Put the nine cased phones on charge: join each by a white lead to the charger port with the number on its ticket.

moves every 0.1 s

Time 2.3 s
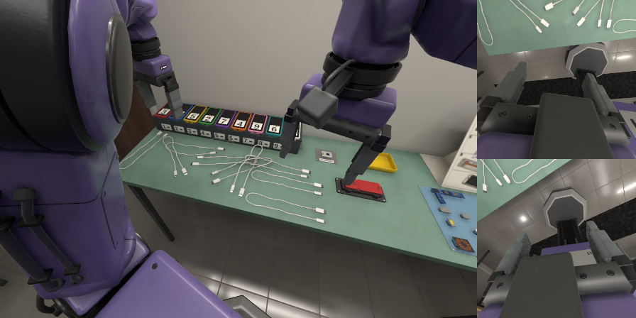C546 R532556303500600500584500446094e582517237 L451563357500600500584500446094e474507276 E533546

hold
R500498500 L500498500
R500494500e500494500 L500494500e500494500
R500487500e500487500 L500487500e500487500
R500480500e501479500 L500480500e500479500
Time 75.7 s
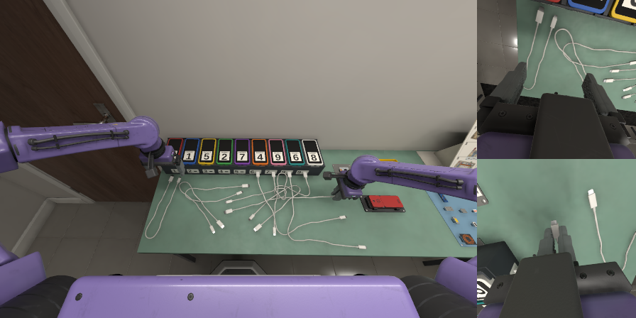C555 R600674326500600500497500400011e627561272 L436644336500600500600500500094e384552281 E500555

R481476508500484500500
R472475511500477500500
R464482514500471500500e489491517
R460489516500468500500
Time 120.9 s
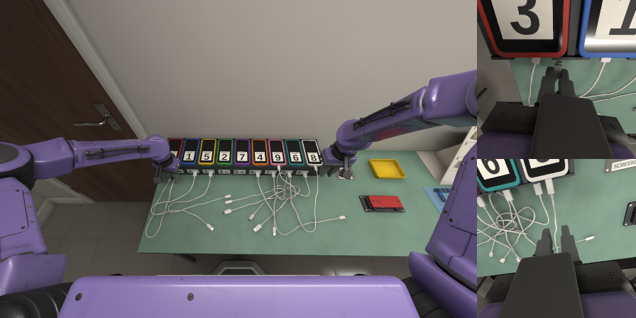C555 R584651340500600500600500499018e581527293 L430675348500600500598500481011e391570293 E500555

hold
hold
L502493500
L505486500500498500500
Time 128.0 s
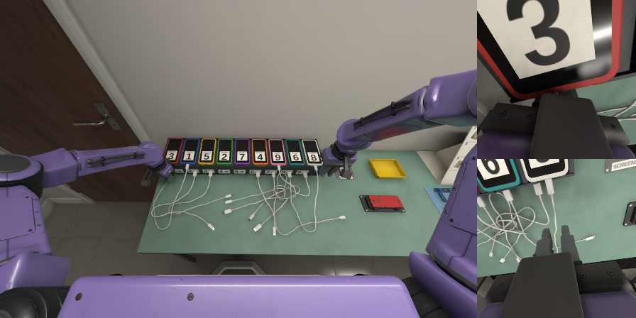C555 R584651340500600500600500499018e581527293 L420685351500600503588502452015e390577291 E500555

hold
L500499500
L500494499
L500487499499500500500
L500479499498500500500
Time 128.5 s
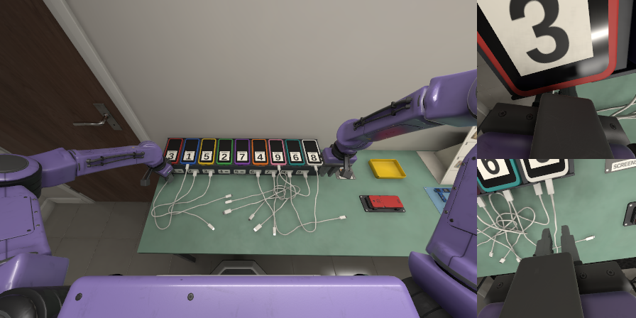C555 R584651340500600500600500499018e581527293 L420684351500600503588501452015e389577291 E500555

L500473499
L500473499497500500500
L500477500
L500486499
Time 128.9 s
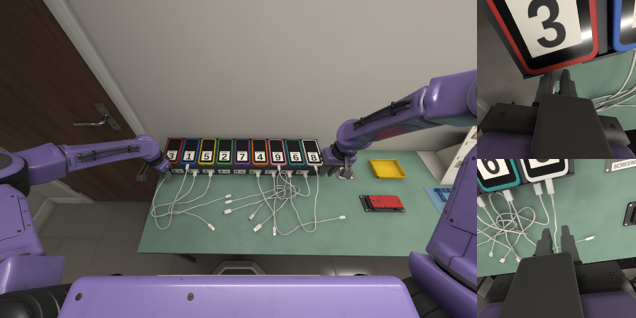C555 R584651340500600500600500499018e581527293 L420676351500600501588500452015e388572289 E500555

L500493500
hold
hold
hold
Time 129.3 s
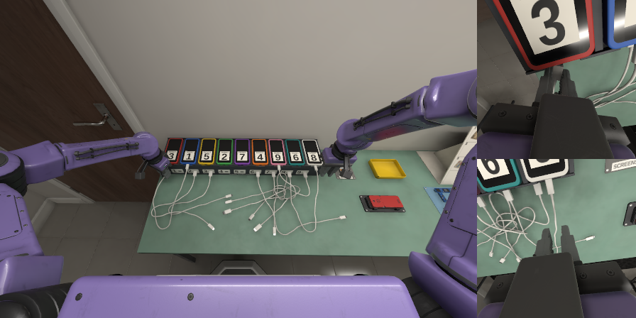C555 R584651340500600500600500499018e581527293 L420674350500600500588500452015e387571289 E500555

L501491500500498500500e497499497
L503482499500497500500
L506470498500494500500
L509463497500490500500
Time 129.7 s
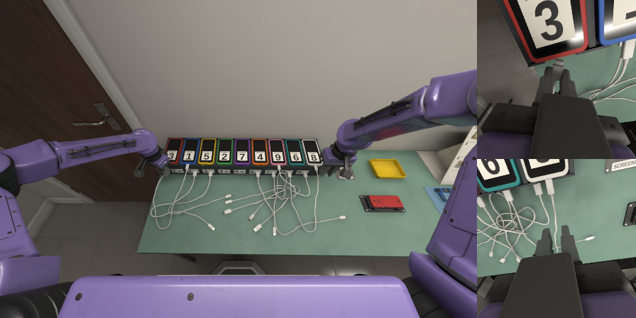C555 R584651340500600500600500499018e581527293 L421668350500600500590500456015e386570288 E500555

L513466496500485501500
L516475495500481501500
L519488494500479501500e504491503
L519500494500478500500
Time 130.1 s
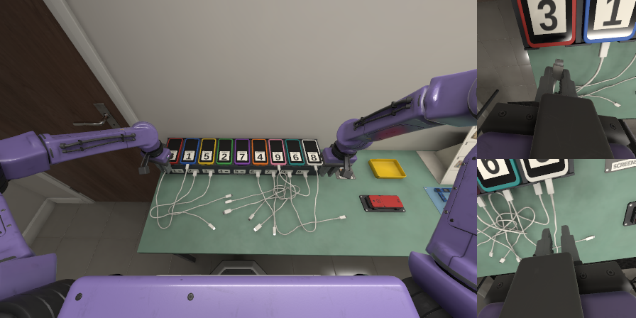C555 R584651340500600500600500499018e581527293 L426660349499600501597501475015e386564287 E500555

L519515494500479500500
L516529495500481500500
L513541496500486500500
L509547498500490500500e515521516
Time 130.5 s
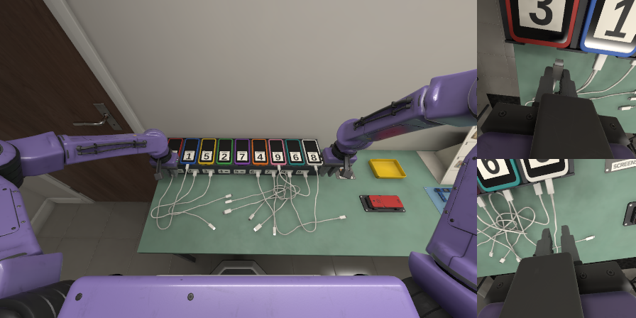C555 R584651340500600500600500499018e581526293 L431669347498600500600502495015e390566291 E500555

L506539504500494500500e514521514
L503527509
L502514509
hold
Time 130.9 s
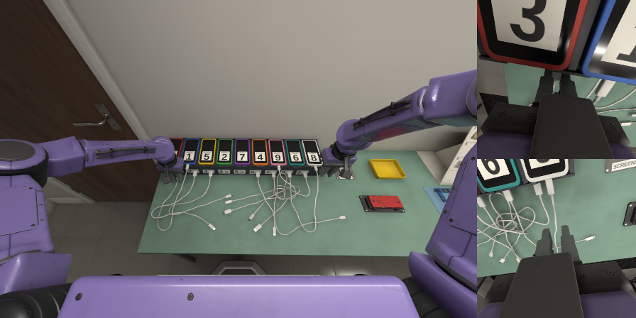C555 R584651340500600500600500499018e581527293 L432679349499600500600501499015e394572295 E500555

L500502502
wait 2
L500500501
L500500502500499500500
L500500504
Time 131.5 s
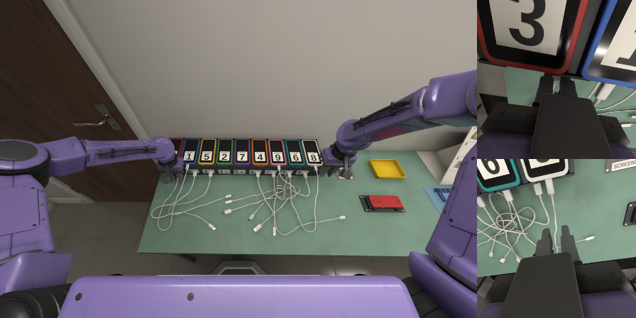C555 R584651340500600500600500499018e581527293 L432679350499600500600501499015e395572296 E500555

L500499506
L500499508
L500499510
L500500512
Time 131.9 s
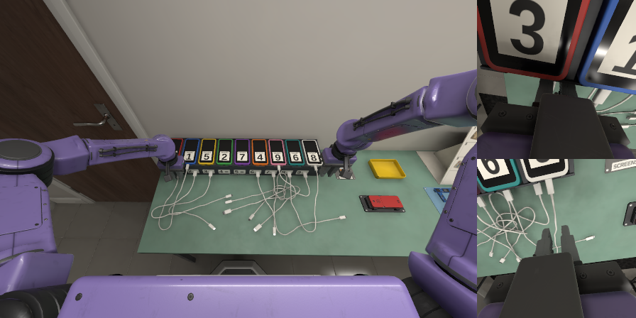C555 R584651340500600500600500499018e581527293 L432679352499600500600501500015e396573297 E500555

L500500514501500500500
L499500513
hold
L499500509
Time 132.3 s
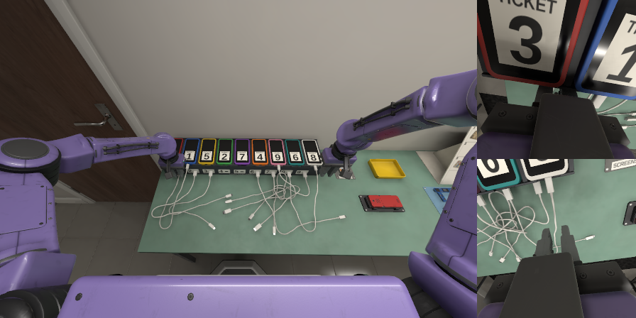C555 R584651341500600500600500499018e581527294 L432679355499600499600501499015e398574299 E500555

L499500506
L499500504
L499500501
L499500498
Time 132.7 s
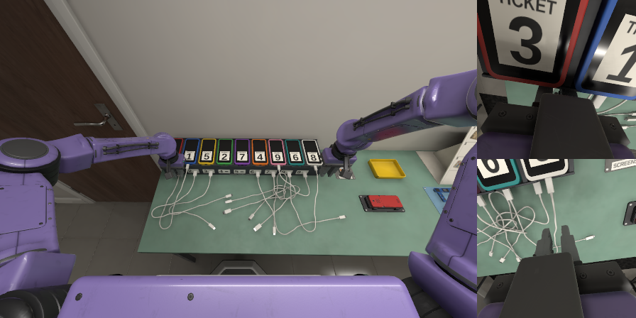C555 R584651340500600500600500499018e581527293 L432679354499600500600501499015e397573298 E500555

L499500497
hold
L500499497
hold
hold
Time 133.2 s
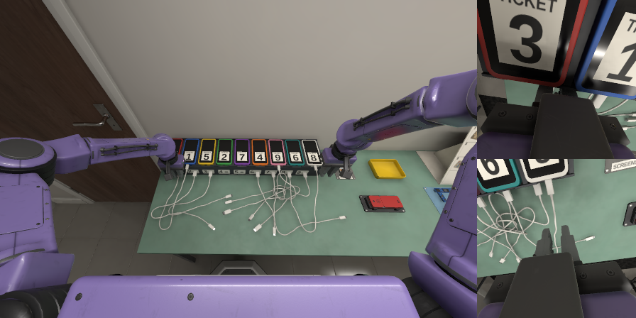C555 R584651340500600500600500499018e581527292 L432679353499600501600501500015e397573297 E500555

hold
L500499497500500500510
L500499497499500500507
hold
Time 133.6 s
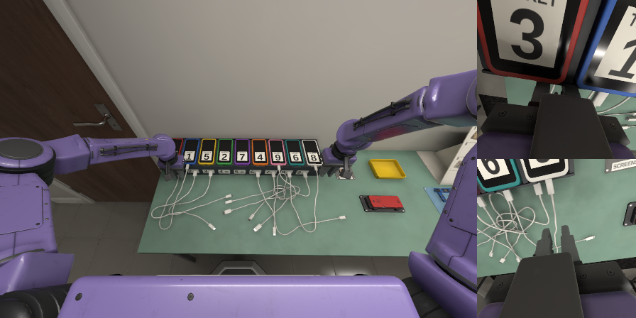C555 R584651340500600500600500499018e581527293 L432679353499600501600501500022e396573297 E500555

hold
L500496500
L500487500e495494496
L500473500e491489493
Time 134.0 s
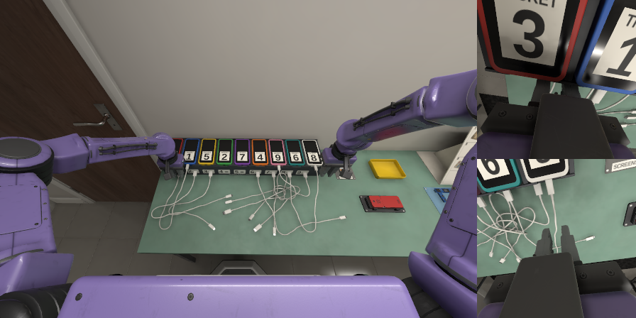C555 R584651340500600500600500499018e581527293 L432677353499600500600501499022e396572297 E500555

L500460500
L505454499500503500503
L515458494500509500500
L528469489500518500505
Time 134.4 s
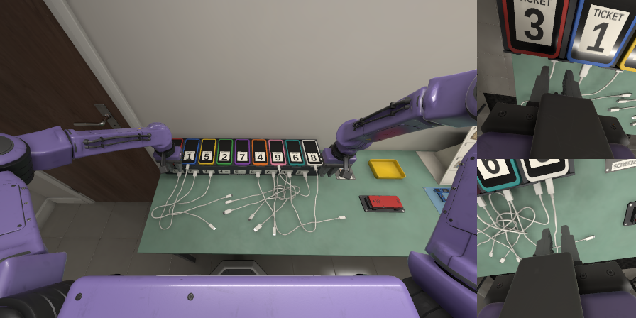C555 R584651340500600500600500499018e581527293 L435664352499600501600501495030e393566294 E500555

L541482483500526500500e507491504
L549492480500531500505e512498509
L553497478499533500500e516501512
L554499478499534500505
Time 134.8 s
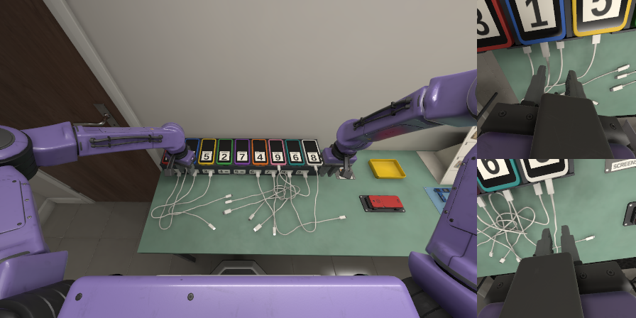C555 R584651340500600500600500499018e581527293 L450660346499600501593502462040e396563296 E500555

L554500477499534500500
L555500477500534499505
L555500477500534499500e526505516
L555501477500535499505e528506516
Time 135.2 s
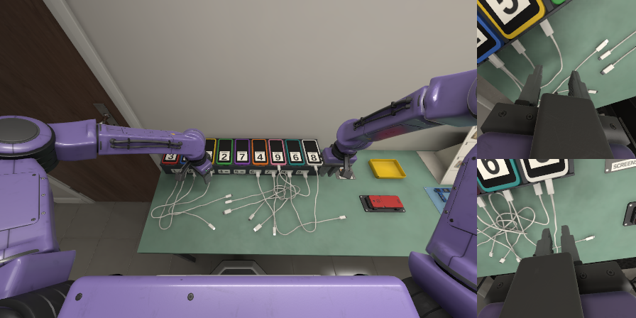C555 R584651340500600500600500499018e581527293 L467660339499600501572501431050e403563301 E500555

L555503477499535499500e530509516
L552511478499533499500e533512516
L546523480499529500500e534518515
L537530485500523500500e529522512
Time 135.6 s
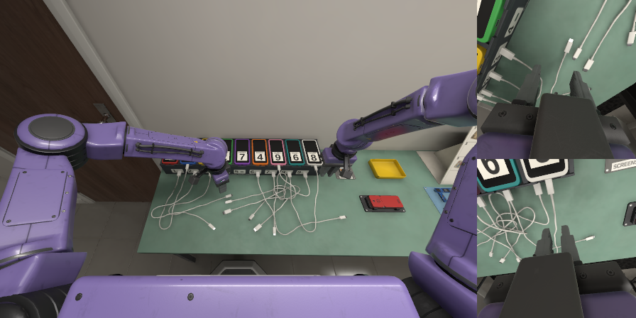C555 R584651340500600500600500499018e581526293 L483664332500600500543500410050e414566306 E500555

L525531489500516500500e524523509
L514524494500509499503
L506515497
hold
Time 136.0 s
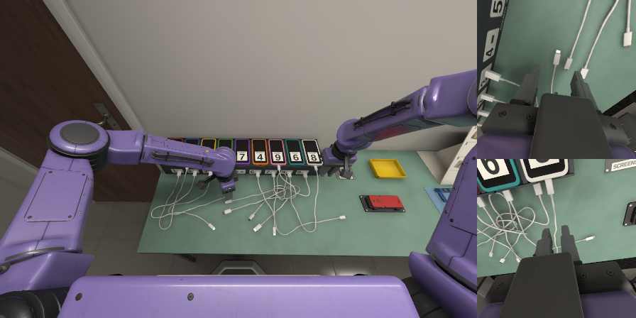C555 R584651340500600500600500499018e581527293 L488672330500600499533500406053e420573308 E500555

hold
hold
hold
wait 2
L499508500500500500465
